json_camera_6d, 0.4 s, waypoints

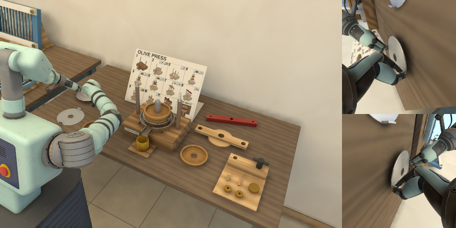R -417 -108 1564, 38 18 91, -87 -25 42, 0, tips 13 34 102, 14 44 103, 5 37 54. L -542 -144 1604, 10 10 99, -95 -29 13, 0, tips 13 -35 102, 14 -45 104, 5 -36 54. Base. Camera 1720, 5 -78 -62
{"right": {"position": [-0.417, -0.108, 1.564], "rotation": [-0.299, 0.952, -0.060, -0.873, -0.248, 0.419], "gripper": 0.000, "thumb": [0.013, 0.034, 0.102], "index": [0.014, 0.044, 0.103], "middle": [0.005, 0.037, 0.054]}, "left": {"position": [-0.542, -0.144, 1.604], "rotation": [-0.303, 0.951, -0.067, -0.948, -0.293, 0.126], "gripper": 0.000, "thumb": [0.013, -0.035, 0.102], "index": [0.014, -0.045, 0.104], "middle": [0.005, -0.036, 0.054]}, "base": [0.000, 0.000, 0.000]}

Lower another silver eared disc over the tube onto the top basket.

{"right": {"position": [-0.398, -0.168, 1.496], "rotation": [-0.304, 0.951, -0.060, -0.869, -0.251, 0.426], "gripper": 0.000, "thumb": [0.015, 0.052, 0.094], "index": [0.018, 0.026, 0.093], "middle": [0.005, 0.037, 0.054]}, "left": {"position": [-0.522, -0.205, 1.536], "rotation": [-0.305, 0.950, -0.066, -0.947, -0.296, 0.123], "gripper": 0.000, "thumb": [0.016, -0.052, 0.094], "index": [0.018, -0.026, 0.094], "middle": [0.005, -0.038, 0.052]}, "base": [0.000, 0.000, 0.000]}
